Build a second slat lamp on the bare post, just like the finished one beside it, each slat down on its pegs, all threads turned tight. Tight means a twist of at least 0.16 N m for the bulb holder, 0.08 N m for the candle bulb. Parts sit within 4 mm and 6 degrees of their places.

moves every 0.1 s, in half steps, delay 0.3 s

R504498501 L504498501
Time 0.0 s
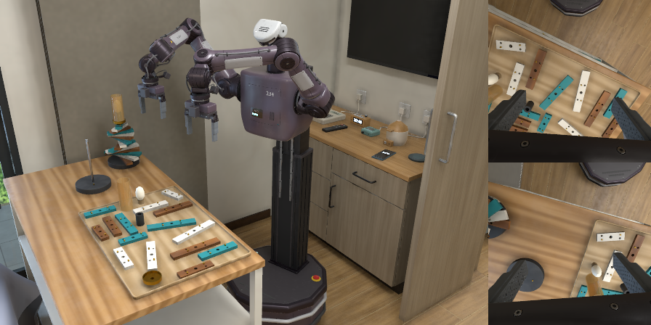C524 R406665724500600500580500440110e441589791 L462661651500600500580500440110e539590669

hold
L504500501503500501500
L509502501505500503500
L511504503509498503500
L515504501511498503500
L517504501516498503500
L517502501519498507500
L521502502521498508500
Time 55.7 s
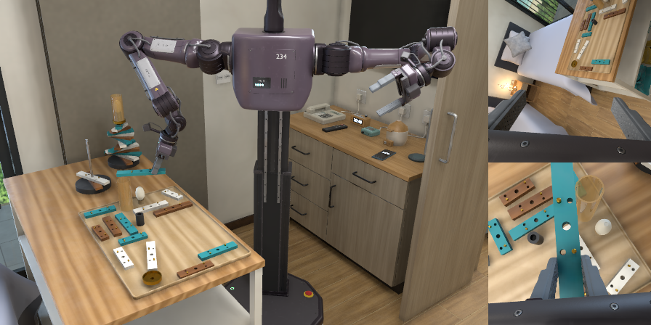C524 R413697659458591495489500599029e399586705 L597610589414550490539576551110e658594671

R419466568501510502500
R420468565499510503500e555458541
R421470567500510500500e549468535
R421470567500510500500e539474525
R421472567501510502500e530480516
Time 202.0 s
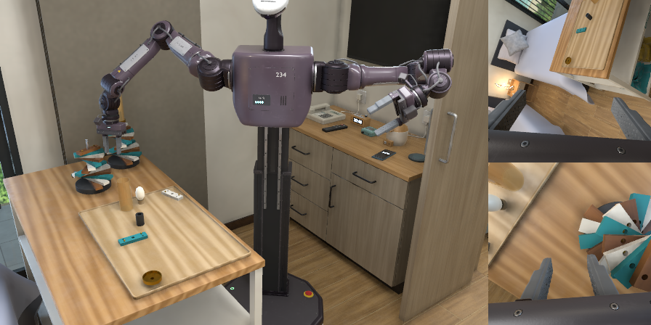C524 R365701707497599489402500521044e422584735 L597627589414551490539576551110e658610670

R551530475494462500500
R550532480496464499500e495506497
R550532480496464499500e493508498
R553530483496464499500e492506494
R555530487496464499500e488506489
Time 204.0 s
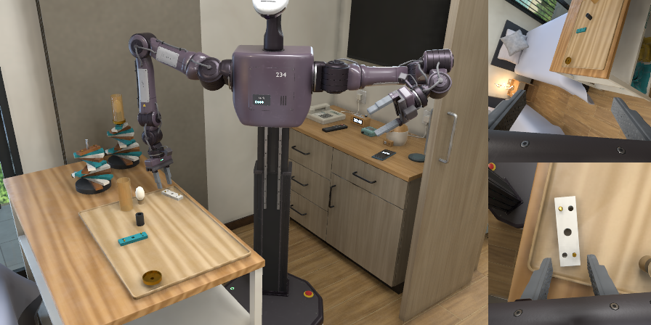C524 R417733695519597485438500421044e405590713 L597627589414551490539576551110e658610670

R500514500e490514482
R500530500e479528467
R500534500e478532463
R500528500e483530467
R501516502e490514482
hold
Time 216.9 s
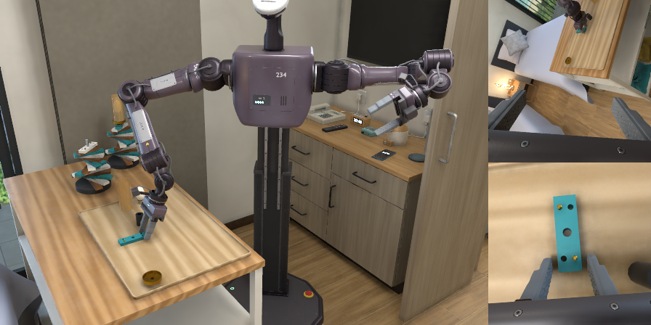C524 R410740612464591478448500586044e398629677 L598627589414551490539576551110e658610671

R501500502498500501460
R499500503
R499500503500500500463
hold
R501490502
R501476502
R495460506500498500500
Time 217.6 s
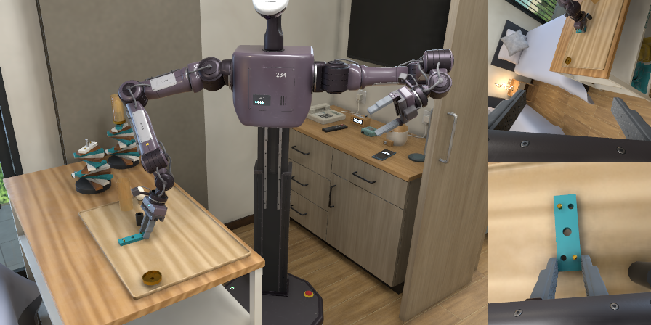C524 R410740612463590478448500586029e398629677 L598627589414551490539576551110e658610671

R490448514500494500500
R480442529500492500500
R470440550500488500500
R459440563500482500500
R453444571500478500500
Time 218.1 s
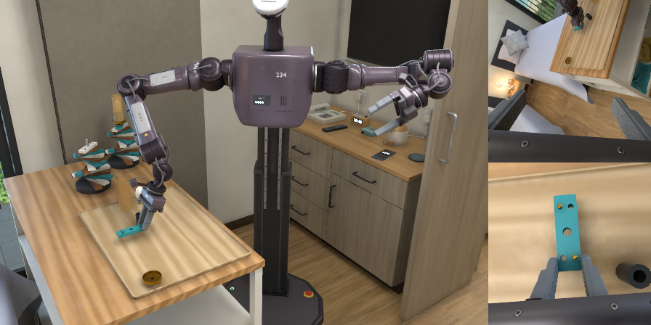C524 R409730614464590477446500584029e397624681 L598627589414550490539576552110e658610671

R452446574499478498500
R450448575499478498500e534412581
R450450573500476500500
R450452575500474500500
R449452577500474500500
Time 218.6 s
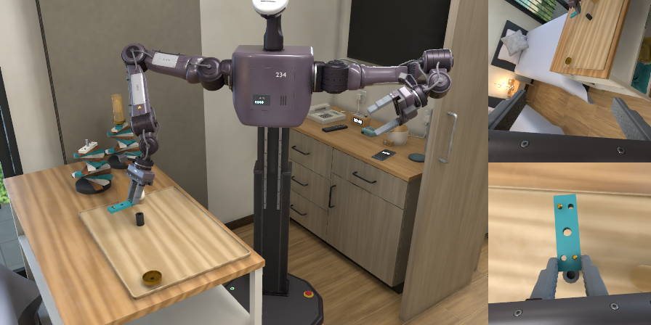C524 R397714632469591471431500573029e399600702 L598626589414550490539576551110e658610671

R447452578498474501500
R447452578500474500500
R449454577500472500500e547456529
R449456577500472500500e541466523
R449456577500472500500
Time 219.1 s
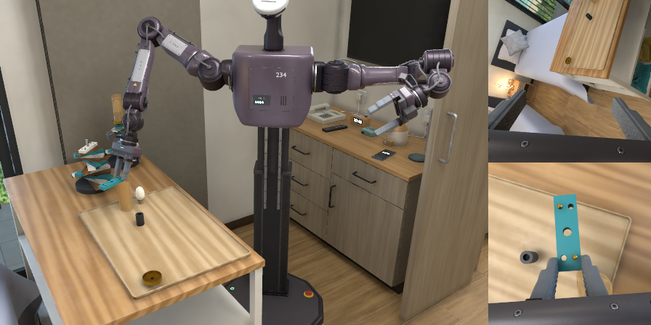C524 R382701653477591464416500554029e413578719 L598627589414550490539576551110e658610671

R448456580500472500500
R446460580500474500500
R446464580500474500500
R446466582500474500500
R446470582500474500500
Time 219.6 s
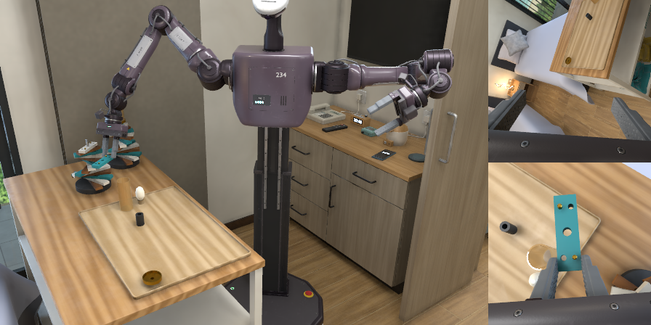C524 R368688674488591459404500529029e423568724 L598627589414550490539576551110e658610670

R446474582500476500500
R445480585500476500500
R443486585500476500500
R443492585500480500500
R445498585500482500500
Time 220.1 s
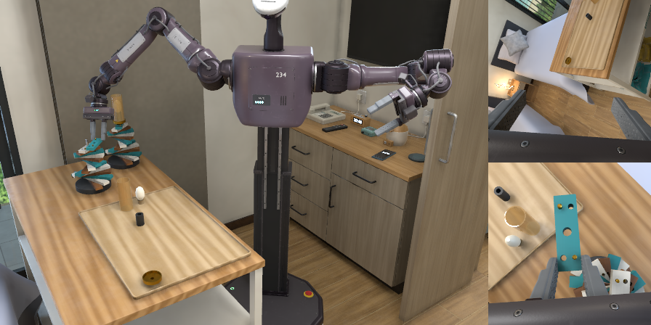C524 R352680697498591458400500505029e421569722 L598627589414551490539576551110e658610670

R451504576501484502500
R459512563501488502500
R470518545501492502500
R483520526
R493514513
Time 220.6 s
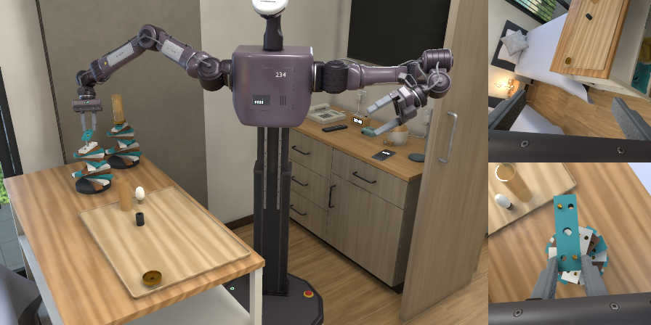C524 R338679719506590458401500486029e412585723 L597626589414551490539576551110e658610670

R499506504
hold
hold
hold
hold
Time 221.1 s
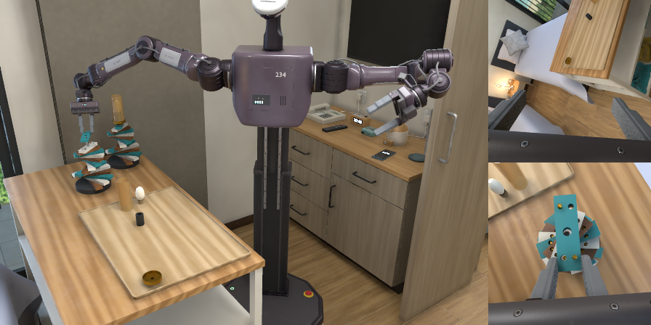C524 R334684724507591458401500484029e408595723 L597626589414551490539576551110e658610670

R503498501
R504498501
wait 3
R503500501
R503504503
R503504503
R503504501
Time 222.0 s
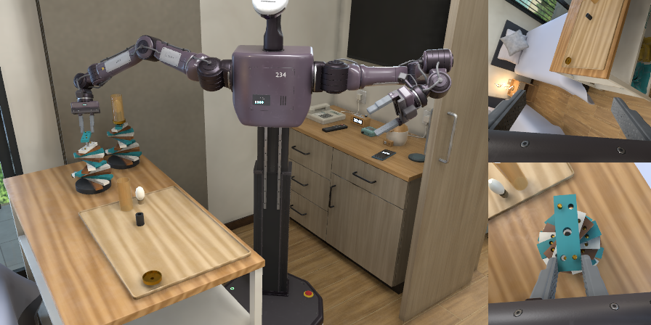C524 R334684724507591458401500484029e409595723 L597626589414551490539576551110e658610670

R503508501496498501500
R503512501495498504500
R501508502
hold
hold
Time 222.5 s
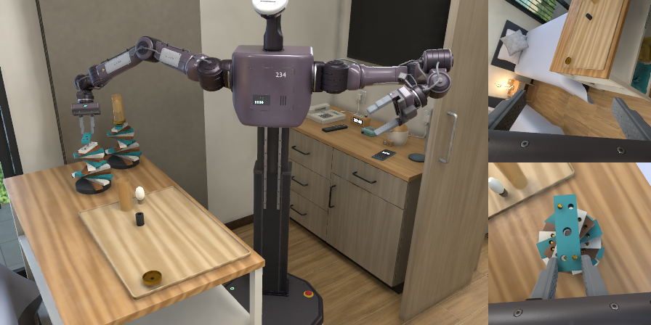C524 R335685724507590457401499483029e409596724 L597626589414551490539576551110e658610670

R503504501498500501500
R505508503495500504500
R503510503
R503512503500500500500
R503516501505500496500
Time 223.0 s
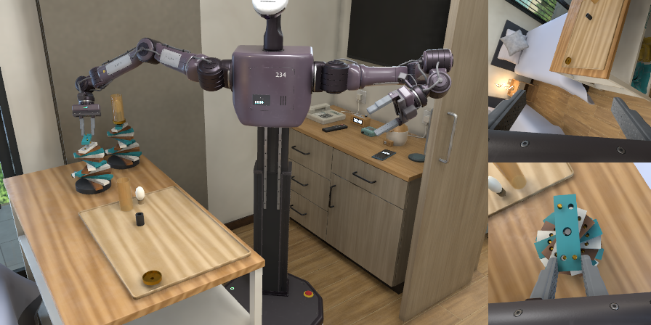C524 R335687724506590456401498483029e409598725 L597626589414551490539576551110e658610670

R503516501508500493500
R500514500507500496500
R500512500
R503506501
R503500503
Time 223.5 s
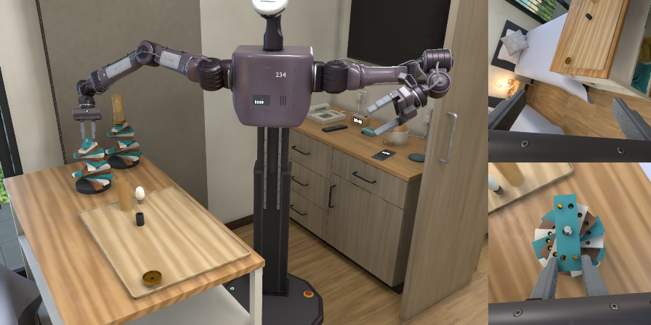C524 R335691724506590457401499484029e408601724 L597626589414551490539576551110e658610670

hold
hold
R501500502500500500540
R501500502500500500540
R501500502500500500540
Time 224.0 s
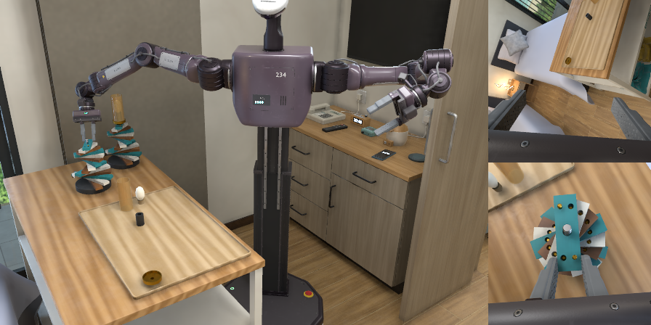C524 R335693724507591458401500484029e407602723 L597626589414551490539576551110e658610670

R501498502500500500540
R502498499500498500534
hold
hold
hold
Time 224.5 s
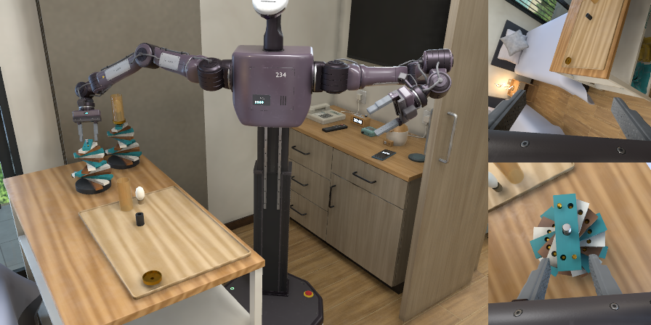C524 R334693724507590458401500484056e407602723 L597626589414551490539576551110e658610670

hold
hold
R501496504
R501486510
R501474516
R509470516
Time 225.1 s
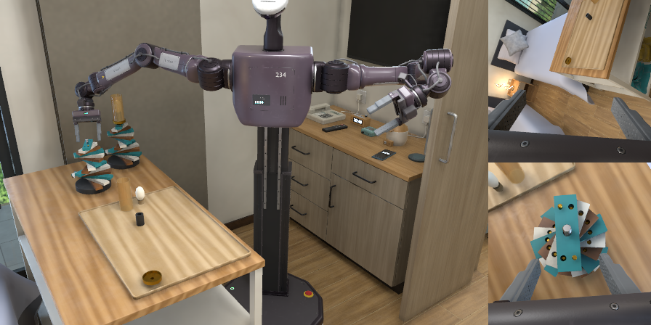C524 R334693724507590458401500483076e407602723 L597626589414551490539576551110e658610670

R525472511
R550484499
R571494486503500501500
R587502470503498501500
R595506463e537424497
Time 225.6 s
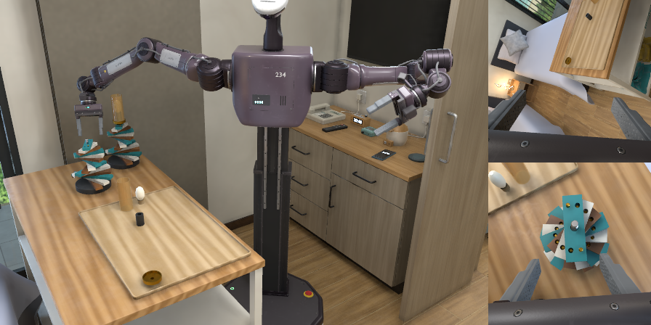C524 R338687727507591458401500483076e409597725 L597626589414551490539576551110e658610670

R598512458502498499500e534436495
R595516455502496499500
R594520453
R592522452501498497500
R588522447502496499500
